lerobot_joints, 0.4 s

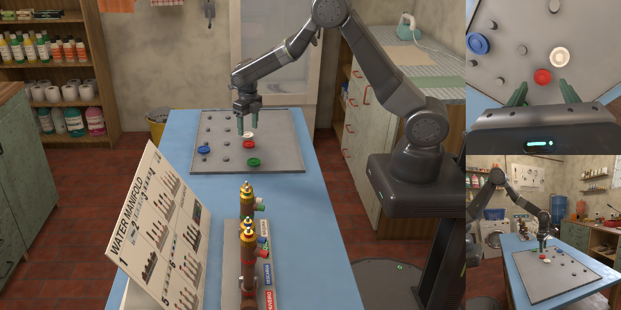R joints 21 51 72 0 57 23, 581 -265 84, 0 0 -100, -69 -72 0, 66. Torso joints 496. Base. Camera 602 1077 791, 2 -85 -52, -100 -1 -3
{"j1.pos": 20.6, "j2.pos": 51.2, "j3.pos": 71.6, "j4.pos": 0.2, "j5.pos": 57.2, "j6.pos": 23.1, "grip.pos": 60, "t1.pos": 496.3, "forward.pos": 0.0, "left.pos": 0.0, "turn_left.pos": 0.0}

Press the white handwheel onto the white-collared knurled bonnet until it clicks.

{"j1.pos": 26.0, "j2.pos": 56.3, "j3.pos": 65.7, "j4.pos": 0.1, "j5.pos": 58.0, "j6.pos": 13.9, "grip.pos": 60, "t1.pos": 496.3, "forward.pos": 0.0, "left.pos": 0.0, "turn_left.pos": 0.0}
